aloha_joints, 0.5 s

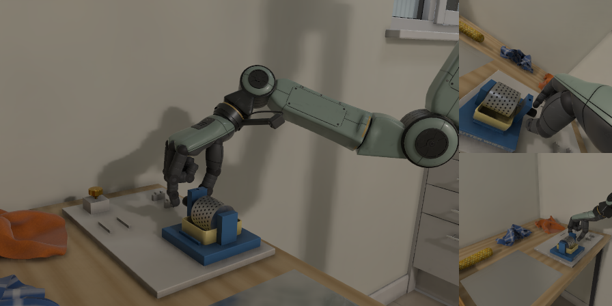R joints 39 16 94 34 -74 -41, 616 -263 72, 20 6 -98, 98 6 20, 16, tips 19 31 149, 20 81 150, 8 51 85, -13 49 77. Torso joints 682. Camera 941 471 378, -47 -84 -26, -88 48 5
[0.685, 0.272, 1.634, 0.593, -1.291, -0.722, 0.14, 0.019, 0.031, 0.149, 0.020, 0.081, 0.150, 0.008, 0.051, 0.085, -0.013, 0.049, 0.077, 0.682]

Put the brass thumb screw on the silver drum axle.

[0.689, 0.347, 1.541, 0.599, -1.277, -0.736, 0.14, 0.019, 0.031, 0.149, 0.020, 0.082, 0.150, 0.008, 0.052, 0.090, -0.013, 0.048, 0.079, 0.682]
